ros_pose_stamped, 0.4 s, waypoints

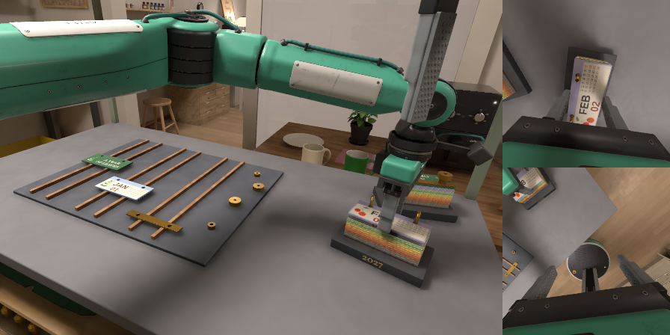R 497 -60 334, 0 0 -100, 0 -100 0, 110. L 727 125 83, 0 0 -100, -94 -35 0, 57. Base. Camera 269 -131 387, 48 76 -43, 86 -51 4
right_pose: {position: {x: 0.4975, y: -0.0604, z: 0.3342}, orientation: {x: 1.000, y: 0.000, z: -0.001, w: 0.000}}
right_gripper: {position: 0.1100}
left_pose: {position: {x: 0.7271, y: 0.1249, z: 0.0830}, orientation: {x: 0.822, y: -0.569, z: -0.001, w: 0.002}}
left_gripper: {position: 0.0570}
base: {forward: 0.0000, left: 0.0000, turn_left: 0.000}

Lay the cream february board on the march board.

right_pose: {position: {x: 0.4975, y: -0.0603, z: 0.3342}, orientation: {x: 1.000, y: 0.000, z: -0.001, w: 0.001}}
left_pose: {position: {x: 0.7267, y: 0.1248, z: 0.0766}, orientation: {x: 0.822, y: -0.569, z: -0.002, w: 0.002}}
left_gripper: {position: 0.0460}
base: {forward: 0.0001, left: 0.0000, turn_left: 0.000}
